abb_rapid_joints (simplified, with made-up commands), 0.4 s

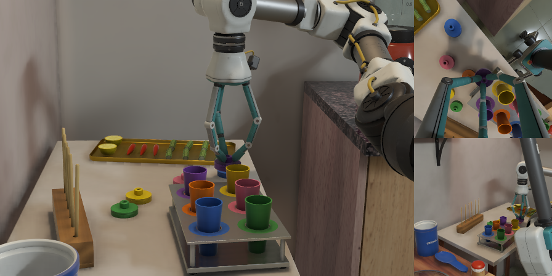R joints 67 114 -30 122 -66 99 99, 351 -422 901, 0 0 -100, -17 99 0, 12, tips 0 -10 199, 13 7 199, -10 6 199. Torso joints 132. Camera 657 807 1301, -20 -94 -28, -98 21 1
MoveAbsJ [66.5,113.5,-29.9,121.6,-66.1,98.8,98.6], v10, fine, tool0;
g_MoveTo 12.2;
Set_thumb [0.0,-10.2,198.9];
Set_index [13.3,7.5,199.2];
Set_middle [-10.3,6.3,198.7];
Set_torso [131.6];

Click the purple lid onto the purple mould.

MoveAbsJ [38.7,111.3,1.2,117.2,-61.8,100.0,103.4], v400, fine, tool0;
g_MoveTo 0.0;
Set_thumb [0.0,-1.1,195.8];
Set_index [-0.7,-0.5,194.2];
Set_middle [0.7,0.3,194.7];
